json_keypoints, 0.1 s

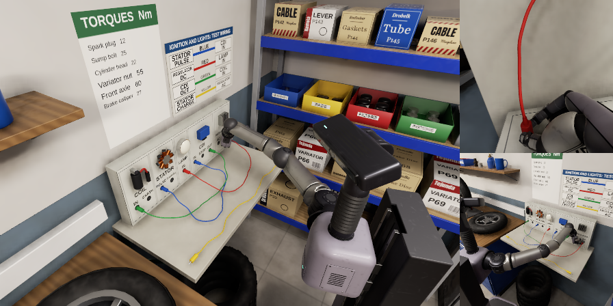R 543 -633 71, 28 -89 -36, 11 40 -91, 3, tips 13 28 104, 13 48 106, 6 38 53, -8 37 47. Base. Camera 234 553 810, 20 -80 -56, -97 -25 1
{"arm": {"points": [510.0, -526.0, 114.1, 542.0, -637.4, 81.0, 544.6, -628.1, 60.2], "thumb": [12.9, 27.5, 103.6], "index": [13.3, 48.4, 105.5], "middle": [5.7, 37.5, 52.9], "ring": [-8.3, 36.6, 46.7]}, "base": [0.0, 0.0, 0.000]}

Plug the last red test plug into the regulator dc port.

{"arm": {"points": [509.5, -524.9, 114.5, 541.2, -636.6, 81.9, 544.0, -626.7, 59.8], "thumb": [12.9, 25.9, 103.7], "index": [13.4, 49.9, 105.5], "middle": [5.6, 37.6, 52.8], "ring": [-8.2, 36.7, 46.6]}, "base": [-0.1, 0.1, 0.000]}
